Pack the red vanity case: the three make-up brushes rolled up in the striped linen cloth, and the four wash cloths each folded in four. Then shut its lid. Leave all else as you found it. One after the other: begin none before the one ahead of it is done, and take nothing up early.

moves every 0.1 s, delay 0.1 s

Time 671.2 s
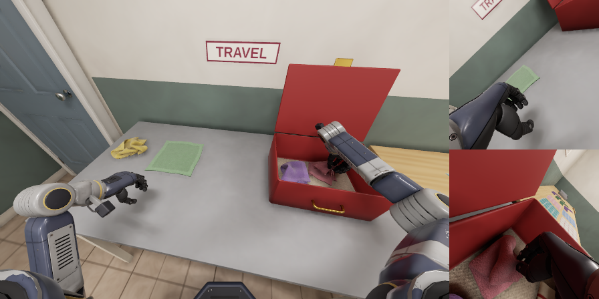C542 R629634362502600500600498506000t517536624i523552626m503549625r488547622l472549610e614586282 L427622320505599513466514407032t515477624i521430625m504429625r487429622l472427610e418633241 E500542

Re488526502
Re486524503
Re485523503
Re483522504
R499499499500500499500e482520505
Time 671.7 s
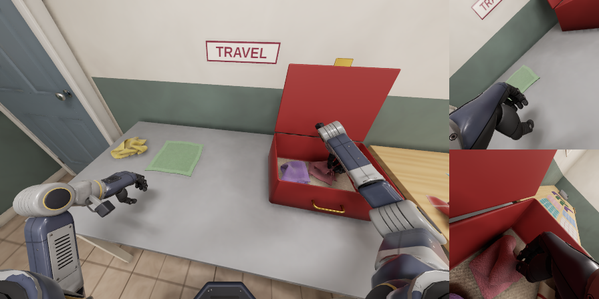C542 R629633362502600500600498506000t517536624i523552626m503549625r488547622l472549610e606599283 L427622320505599513466514407032t515477624i521430625m504429625r487429622l472427610e418633241 E500542

Re482518505
Re481517505
R500500499e480516506
Re479514506
Re478512507
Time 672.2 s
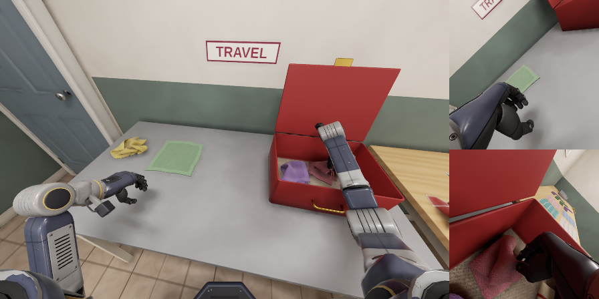C542 R629633362503600500600497506000t517536624i523552626m503549625r488547622l472549610e596608286 L427622320505599513466514407032t515477624i521430625m504429625r487429622l472427610e418633241 E500542

Re478510507
Re478509507
Re478507508
Re478506508
Re478504508
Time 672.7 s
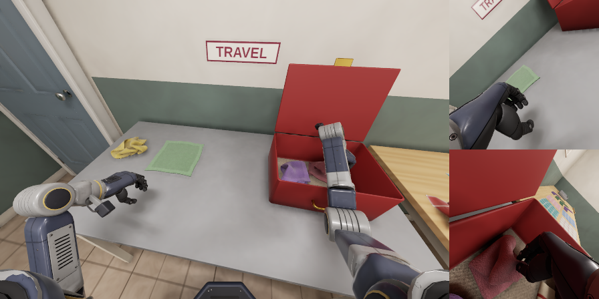C542 R629633362503600500600498506000t517536624i523552626m503549625r488547622l472549610e584613290 L427622320505599513466514407032t515477624i521430625m504429625r487429622l472427610e418633241 E500542

Re477502508
Re477501509
Re477499509
Re478498509
Re478496509
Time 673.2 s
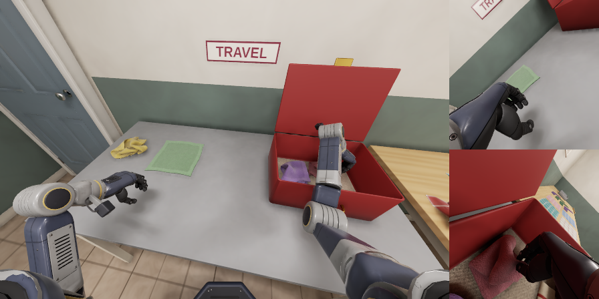C542 R629634362503600500600497506000t517536624i523552626m503549625r488547622l472549610e571614294 L427622320505599513466514407032t515477624i521430625m504429625r487429622l472427610e418633241 E500542

R500499499e478495509
Re478493510
Re478491510
Re479489510
R500499499e480488509
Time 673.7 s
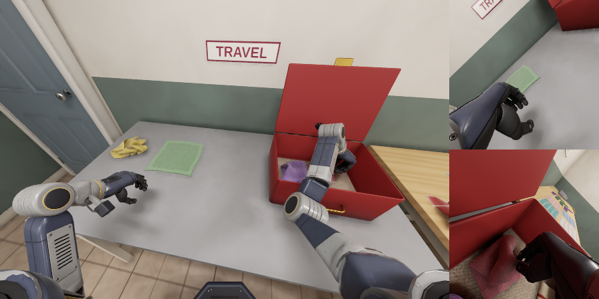C542 R629633362503600500600497506000t517536624i523552626m503549625r488547622l472549610e559610299 L427622320505599513466514407032t515477624i521430625m504429625r487429622l472427610e418633241 E500542

R500491498e487488508
R499480498
R499468498
R500459497
R500454496500498499500
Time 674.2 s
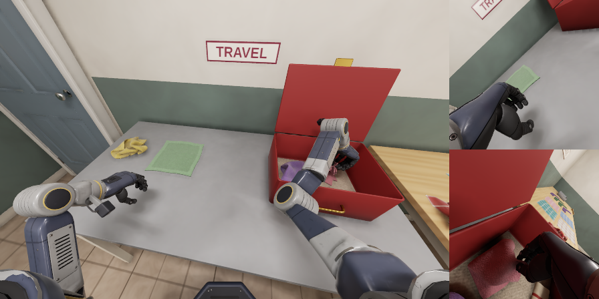C542 R628623362503600500600497506000t517536624i523552626m503549625r488547622l472549610e556603304 L427622320505599513466514407032t515477624i521430625m504429625r487429622l472427610e419633241 E500542

R499454496500496498500
R498454495501494497500
R497454494501492497500
R497455493500492497500e497482508
R497455493500492497500
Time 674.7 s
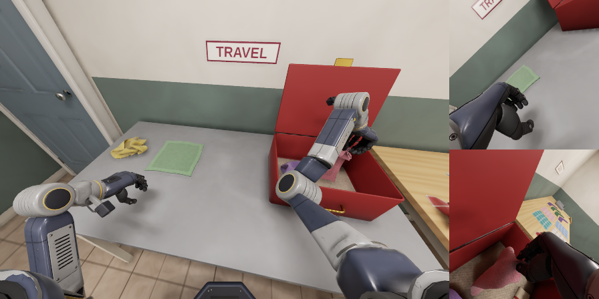C542 R628598360507600501598492516000t517536624i523552626m503549625r488547622l472549610e555594308 L427622320505599513466514407032t515477624i521430625m504429625r487429622l472427610e418633241 E500542

R496455493501490496500
R496455492502489495500
R494453492503487495500
R492451492503486494500
R491452491503486494500
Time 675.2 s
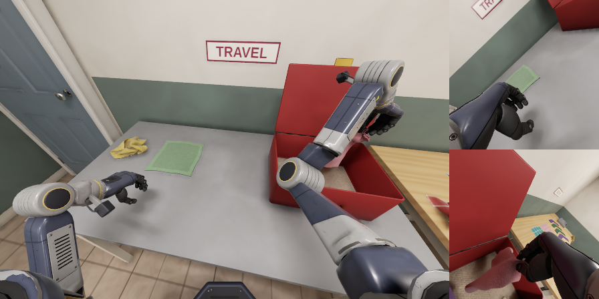C542 R625572356516599507592483537000t517536624i524553626m503549625r488547622l472549610e555584311 L427622320505599513466514407032t515477624i521430625m504429625r487429622l472427610e418633241 E500542

R489455491503485494500
R488462491503485494500
R487471490503486494500t502532485
R485482489503487496500e488495500
R482491489502489498500
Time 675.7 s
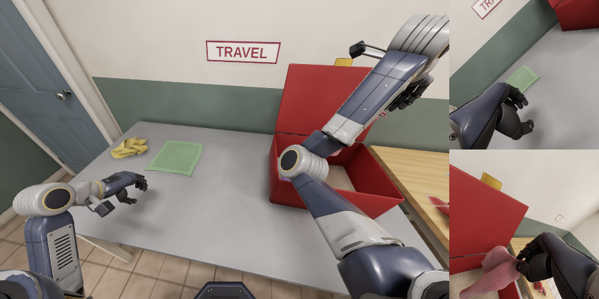C542 R619551352524596518576470558000t517537624i524553626m503549625r488547622l472549610e552576313 L427622320505599513466514407032t515477624i521430625m504429625r487429622l472427610e419633241 E500542

R476496490501491499500i495479491
R470498489500492500500
R464497489500492500500e476500497
R459497489500491500500t502533485e461494494
R454497488499491500500i495479491m501491496e447488488
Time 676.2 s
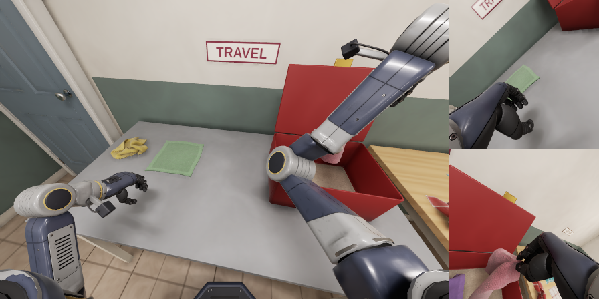C542 R602549347522595523564468570000t517536624i524553626m504549625r488547622l472549610e539576311 L427622320505599513466514407032t515477624i521430625m504429625r487429622l472427610e418633241 E500542

R450497488499492500500e442486481
R449498488500492501500t502534484i495478490m502490495e441486474
R449499488500492501500e446490470
R448499488499492500500e451494466
R449499489499492500500e461499468
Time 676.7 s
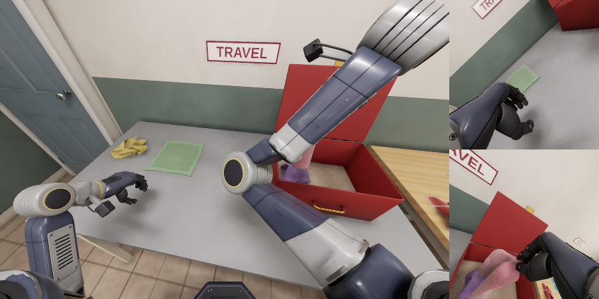C542 R574549341517595526552469580000t518536625i523553627m508548626r488547622l472549610e509570296 L427622320505599513466514407032t515477624i521430625m504429625r487429622l472427610e419633241 E500542

R451499490500492500500e468503469
R453500491500492500500e471501467
R456501491499492501500e476502470
R457502491498492501500e479502470
R457503491498493501500e480500467
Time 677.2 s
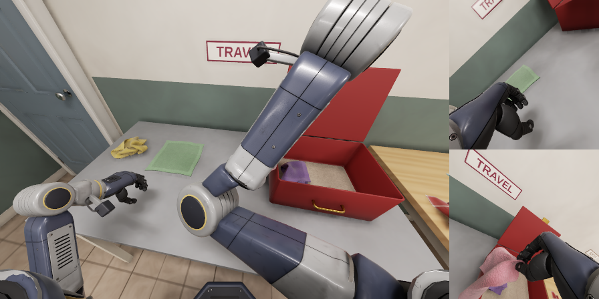C542 R547549336513595527539470587000t518536625i523553627m508548626r488547622l472549610e493571279 L427622321505599513466514407032t515477624i521430625m504429625r487429622l472427610e419633241 E500542

R457504491498493501500e483505469
R456506491498493501500e489508475
R456507492498493501500e489507472
R457509492498493501500e488506467
R457510492498493501500e491506470
